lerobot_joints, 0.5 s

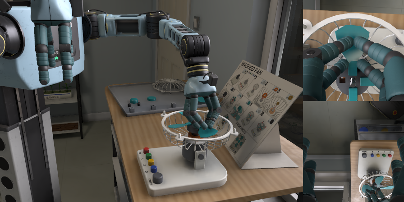R joints -15 111 45 121 -57 103 101, 342 -292 370, 0 0 -100, -57 82 0, 112, tips 19 -66 131, 19 66 131, -19 66 131, -19 -66 131. L joints 93 18 -99 75 -87 59 -87, 586 -15 172, 24 -33 -91, -81 -59 0, 0, tips 18 7 131, 19 -7 130, -19 -15 131, -19 13 131. Torso joints 734. Base. Camera 673 -687 483, -32 88 -34, 94 34 1
{"right_j1.pos": -14.6, "right_j2.pos": 110.8, "right_j3.pos": 45.4, "right_j4.pos": 121.2, "right_j5.pos": -56.5, "right_j6.pos": 102.7, "right_j7.pos": 101.1, "right_grip.pos": 100, "right_thumb_x.pos": 18.6, "right_thumb_y.pos": -65.9, "right_thumb_z.pos": 131.1, "right_index_x.pos": 18.6, "right_index_y.pos": 65.7, "right_index_z.pos": 131.2, "right_middle_x.pos": -18.6, "right_middle_y.pos": 65.7, "right_middle_z.pos": 131.2, "right_ring_x.pos": -18.6, "right_ring_y.pos": -65.7, "right_ring_z.pos": 131.2, "left_j1.pos": 92.9, "left_j2.pos": 17.9, "left_j3.pos": -99.1, "left_j4.pos": 74.9, "left_j5.pos": -86.7, "left_j6.pos": 58.8, "left_j7.pos": -86.8, "left_grip.pos": 0, "left_thumb_x.pos": 18.5, "left_thumb_y.pos": 7.3, "left_thumb_z.pos": 130.5, "left_index_x.pos": 18.6, "left_index_y.pos": -7.4, "left_index_z.pos": 130.2, "left_middle_x.pos": -18.6, "left_middle_y.pos": -14.7, "left_middle_z.pos": 130.5, "left_ring_x.pos": -18.6, "left_ring_y.pos": 12.5, "left_ring_z.pos": 130.9, "t1.pos": 733.5, "forward.pos": 0.0, "left.pos": 0.0, "turn_left.pos": 0.0}

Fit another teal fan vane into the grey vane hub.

{"right_j1.pos": -14.6, "right_j2.pos": 110.8, "right_j3.pos": 45.4, "right_j4.pos": 121.2, "right_j5.pos": -56.6, "right_j6.pos": 102.8, "right_j7.pos": 101.1, "right_grip.pos": 100, "right_thumb_x.pos": 18.6, "right_thumb_y.pos": -65.8, "right_thumb_z.pos": 131.2, "right_index_x.pos": 18.6, "right_index_y.pos": 65.7, "right_index_z.pos": 131.2, "right_middle_x.pos": -18.6, "right_middle_y.pos": 65.7, "right_middle_z.pos": 131.2, "right_ring_x.pos": -18.6, "right_ring_y.pos": -65.7, "right_ring_z.pos": 131.2, "left_j1.pos": 93.5, "left_j2.pos": 18.1, "left_j3.pos": -98.8, "left_j4.pos": 75.1, "left_j5.pos": -86.4, "left_j6.pos": 59.4, "left_j7.pos": -86.7, "left_grip.pos": 17, "left_thumb_x.pos": 18.5, "left_thumb_y.pos": 17.0, "left_thumb_z.pos": 131.0, "left_index_x.pos": 18.6, "left_index_y.pos": -17.5, "left_index_z.pos": 130.7, "left_middle_x.pos": -18.6, "left_middle_y.pos": -17.7, "left_middle_z.pos": 131.0, "left_ring_x.pos": -18.6, "left_ring_y.pos": 19.0, "left_ring_z.pos": 130.9, "t1.pos": 733.5, "forward.pos": 0.0, "left.pos": 0.0, "turn_left.pos": 0.0}
